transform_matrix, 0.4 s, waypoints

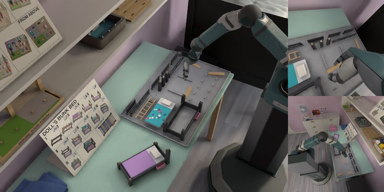R 55 -553 154, 52 15 -84, -71 -47 -52, 19, tips 15 23 124, 16 70 125, 6 43 74. Base. Camera 1305 -25 1508, -55 -36 -75, -54 84 -1
matrix: 0.473 -0.711 0.520 0.055 -0.870 -0.472 0.146 -0.553 0.142 -0.521 -0.841 0.154; gripper: 0.019; thumb: 0.015 0.023 0.124; index: 0.016 0.070 0.125; middle: 0.006 0.043 0.074
base: 0.000 0.000 0.000

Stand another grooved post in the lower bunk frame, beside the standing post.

matrix: 0.783 -0.501 0.368 0.073 -0.586 -0.792 0.169 -0.603 0.206 -0.348 -0.914 0.151; gripper: 0.018; thumb: 0.015 0.024 0.124; index: 0.015 0.070 0.125
